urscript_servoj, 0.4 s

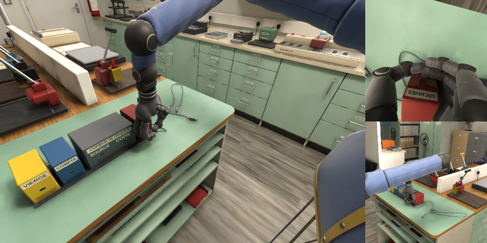R joints 105 33 -115 115 -72 1 87, 693 -150 42, 6 -5 -100, 12 99 -5, 6, tips 0 -16 158, 15 8 159, -15 17 160. Torso joints 651. Camera 341 271 512, 36 -71 -61, -89 -46 1
servoj([1.8360, 0.5731, -2.0143, 2.0015, -1.2547, 0.0115, 1.5139])
rq_move(245)
set_thumb([0.000, -0.016, 0.158])
set_index([0.015, 0.008, 0.159])
set_middle([-0.015, 0.017, 0.160])
set_torso([0.651])

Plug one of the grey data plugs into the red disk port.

servoj([1.8439, 0.5695, -2.0292, 1.9849, -1.2420, 0.0183, 1.4994])
rq_move(255)
set_thumb([0.000, -0.001, 0.149])
set_index([0.015, -0.003, 0.153])
set_middle([-0.015, 0.002, 0.153])
